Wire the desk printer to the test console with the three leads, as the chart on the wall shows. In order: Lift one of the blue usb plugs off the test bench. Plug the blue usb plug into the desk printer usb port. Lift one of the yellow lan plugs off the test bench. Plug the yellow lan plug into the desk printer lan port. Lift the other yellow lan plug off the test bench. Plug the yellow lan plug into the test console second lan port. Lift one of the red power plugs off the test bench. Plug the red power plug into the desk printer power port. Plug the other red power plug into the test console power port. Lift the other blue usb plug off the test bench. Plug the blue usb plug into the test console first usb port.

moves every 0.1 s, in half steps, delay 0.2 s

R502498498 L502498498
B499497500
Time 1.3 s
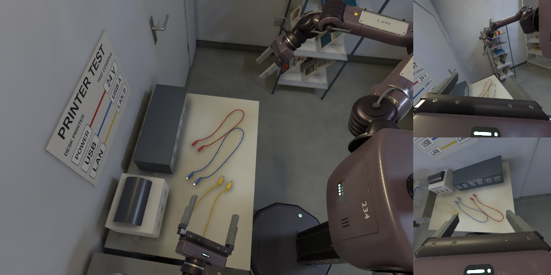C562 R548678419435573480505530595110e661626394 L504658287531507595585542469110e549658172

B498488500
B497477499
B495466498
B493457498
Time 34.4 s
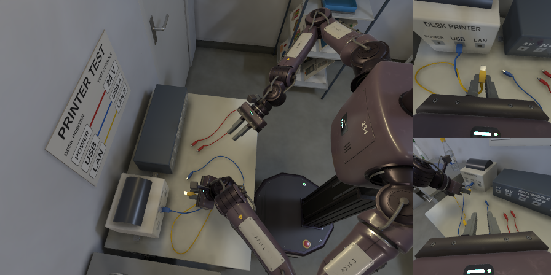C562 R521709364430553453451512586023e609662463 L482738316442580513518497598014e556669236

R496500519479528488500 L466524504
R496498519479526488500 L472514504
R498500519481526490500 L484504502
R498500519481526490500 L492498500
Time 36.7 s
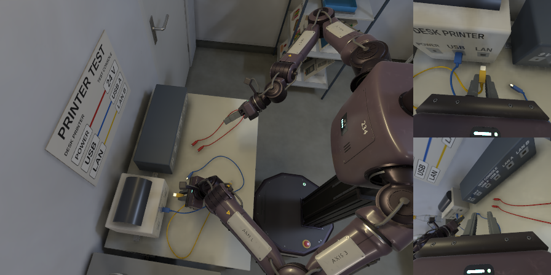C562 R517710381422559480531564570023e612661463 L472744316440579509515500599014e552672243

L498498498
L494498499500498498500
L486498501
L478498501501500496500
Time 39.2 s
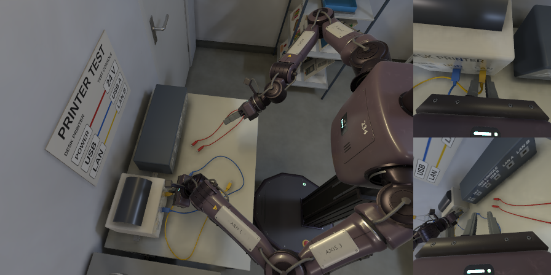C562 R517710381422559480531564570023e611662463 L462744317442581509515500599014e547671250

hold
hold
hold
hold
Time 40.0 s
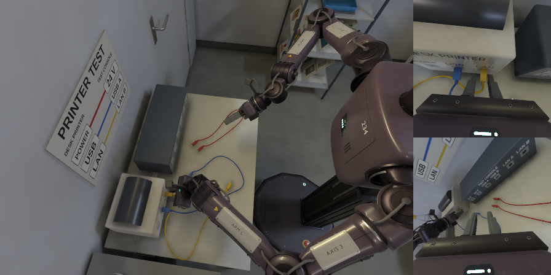C562 R517710381422559480531564570023e612661463 L462744317442581509515500599026e548671250

L523464495
L533448493
L540442495500506500500
L541450499500514500495
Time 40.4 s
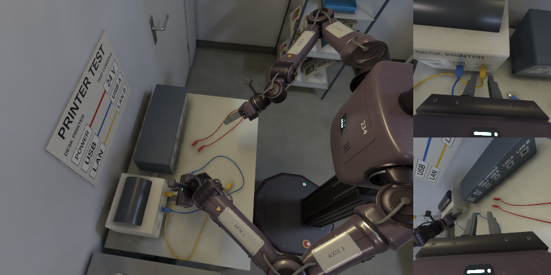C562 R517710381422559480531564570023e612661463 L466739316442581509515500599026e548670247

L536468504498522498500
L532488507498530498500
L531498509498534498500
L533502509498534498500
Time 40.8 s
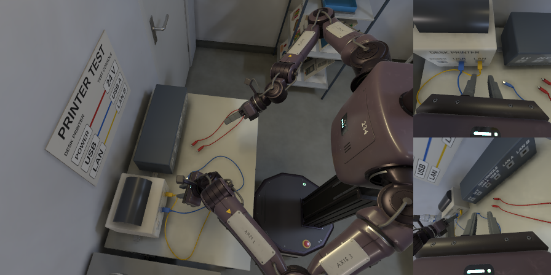C562 R517710381422559480531564570023e612661463 L474730317444581515528501596022e551667241

L533502509498536498500
L533502509498536498500
L533502509498536498500
L533502509498536498500
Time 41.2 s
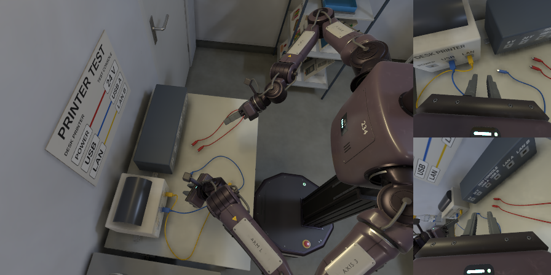C562 R517710381422559480531564570023e612661463 L480731319451583528552502585021e554665236

L533502511498536498500
L533502509498536498500
L532502507498534498500
L535502509498534498500e498488498
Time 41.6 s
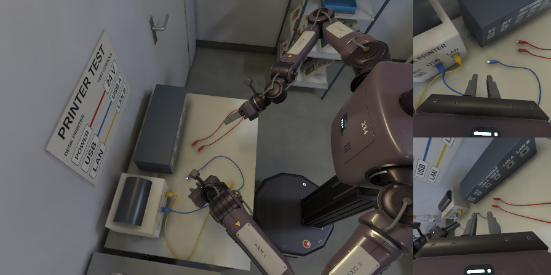C562 R517710381422559480531564570023e612661463 L487731321461584538574503568021e556663233

L535502509498536498500
L532502507498536498500
L534504507498536498500
L534502507498536498500
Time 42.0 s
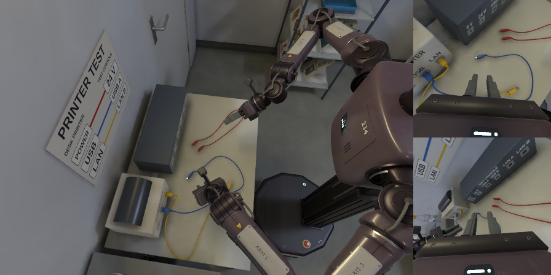C562 R517710381422559480531564570023e612661463 L494732323473585546589504545021e556661231

L534502507498534498500
L534502507498534498500
L534502505498536498500
L534502505496536499500
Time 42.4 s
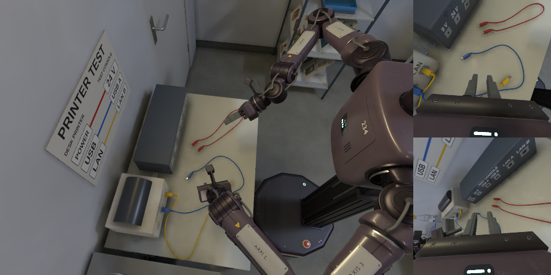C562 R517710381422559480531564570023e612661463 L502733325487586549598504519021e556660232

L534502507496536499500
L534502507498536498500
L534502505498534498500
L536502504498534498500
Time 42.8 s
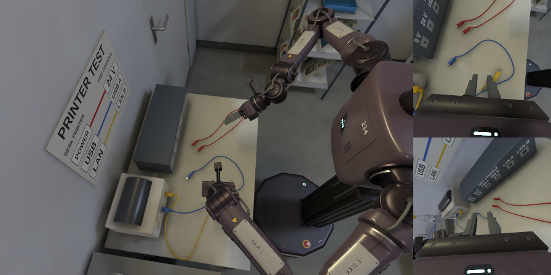C562 R517710381422559480531564570023e612661463 L509734326502587549600503492021e553659234

L535502502498536498500
L533502503498536498500
L530510506498530498500
L526520506498524498500
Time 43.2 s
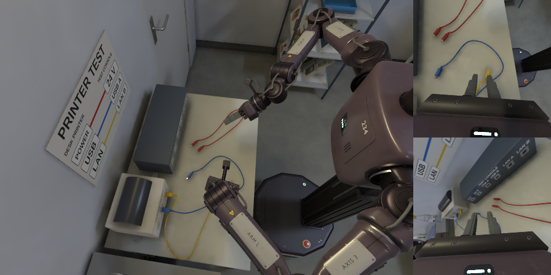C562 R517710381422559480531564570023e612661463 L516735327515588545594502465021e550658237

L520536506498516498500
L514544507498508500500
L510538506
L505524505
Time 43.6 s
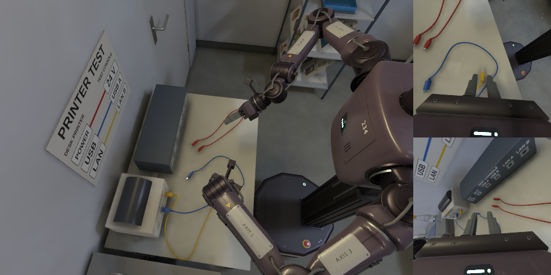C562 R517710381422559480531564570023e612661463 L521741329523589540587500450021e547659242

L502512502
hold
hold
L504504501
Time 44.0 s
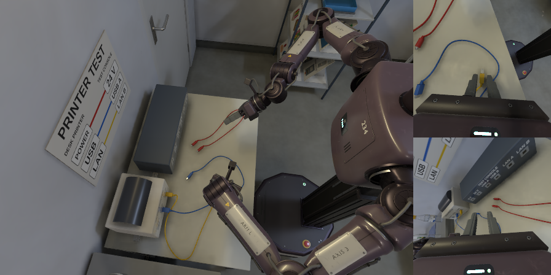C562 R517710381422559480531564570023e612661463 L521746329523589540587500450021e547662244

L505512505502500500500
L508522510
L511530514502498500500
L511532514
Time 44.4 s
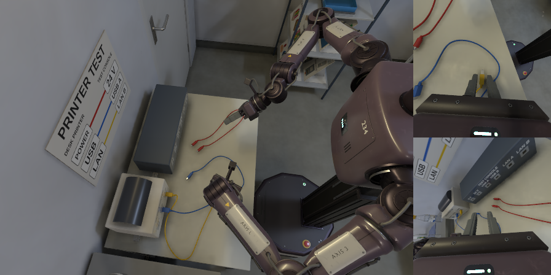C562 R517710381422559480531564570023e612661463 L522748330523588541587500450021e547663244

L508526510
L506516507
L505510503
hold
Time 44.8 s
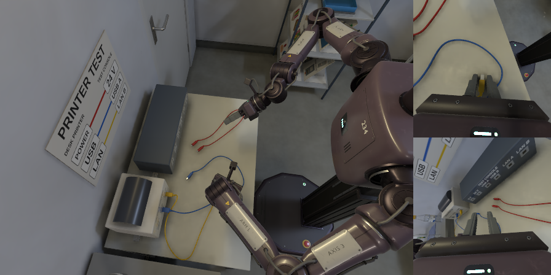C562 R517710381422559480531564570023e612661463 L524754333523588541587500451021e547666247

L502500500
L502498500500500500479
hold
hold
hold
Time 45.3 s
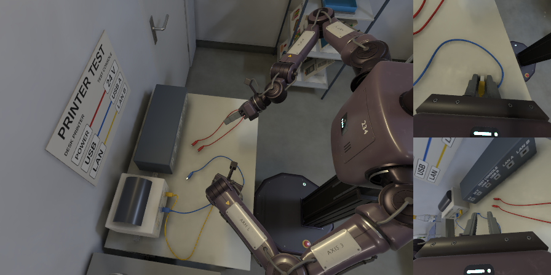C562 R517710381422559480531564570023e612661463 L524755334523588541587500451021e547667247

hold
hold
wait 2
R508496510 L499496504
R516492527 L497494513
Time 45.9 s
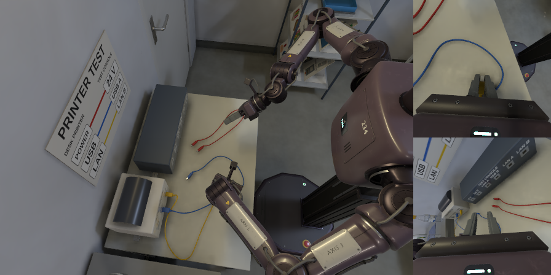C562 R517710381422559480531564570023e612661463 L524755334523588541587500451012e547667247

R528484553 L494490526
R537480576 L492486537
R544478588 L488486546
R545476590 L485490553
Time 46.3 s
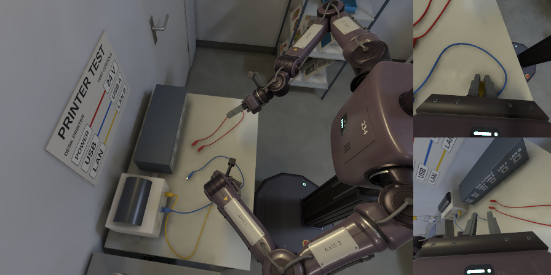C562 R521707389422559480531564570023e619656466 L522754338523588541587500451012e546667250

R544476586 L484490555
R540478577 L483486551
R529484555 L486470540
R517490531e530482487 L492452526
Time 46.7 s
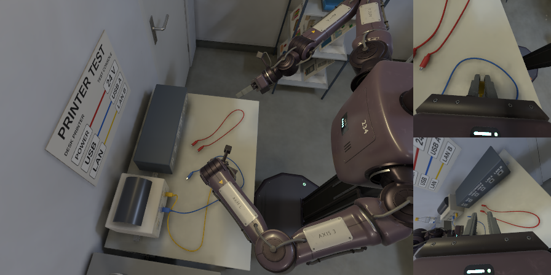C562 R531702409422559480531564570023e641636466 L519751350523588541587500451012e541667260

R507496513 L496436511
L500430502500498498500
L498438502501492496500
L497454507504486491500
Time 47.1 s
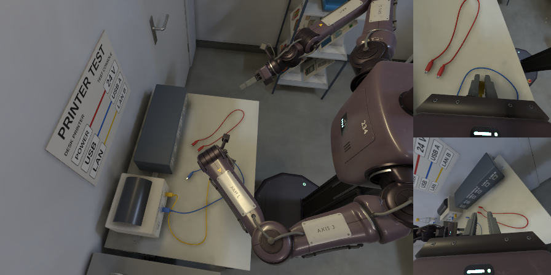C562 R534701416422559480531565570023e650629462 L517740355523588541587500451012e539663265

L492470512505478487500
L489484515506472482500
L489492517508470482500
L487490517508468482500
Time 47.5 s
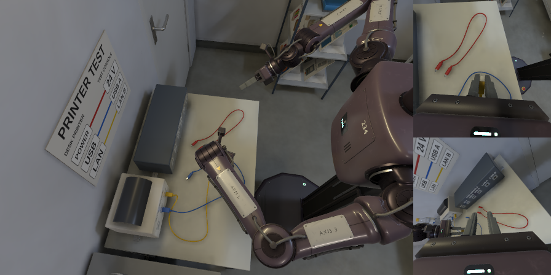C562 R534701416422559480531564570023e650629462 L515731358524585547593494463012e539661264

R503498497 L487490515506468482500
L487490515506468482500
L487490515506468482500
L487490515506470482500
